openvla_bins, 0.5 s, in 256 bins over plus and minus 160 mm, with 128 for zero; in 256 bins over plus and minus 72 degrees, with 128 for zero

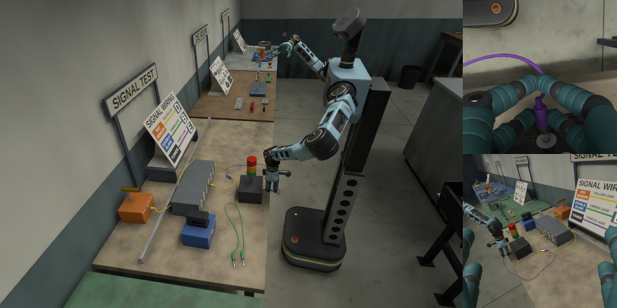R 294 -625 1576, -57 61 -54, -77 -17 62, 112, tips 19 -66 131, 19 66 131, -19 66 131, -19 -66 131. L 212 182 1302, 9 82 56, -30 56 -77, 0, tips 18 3 130, 19 -7 130, -19 -10 130, -19 13 130. Base. Camera 973, -3 -81 -59

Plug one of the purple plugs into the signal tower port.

128 128 128 128 128 128 255 128 128 128 128 128 128 128 128 128 128 128 128 127 128 128 128 128 128 0 128 128 128 128 128 128 128 128 128 128 128 128 128 128 128
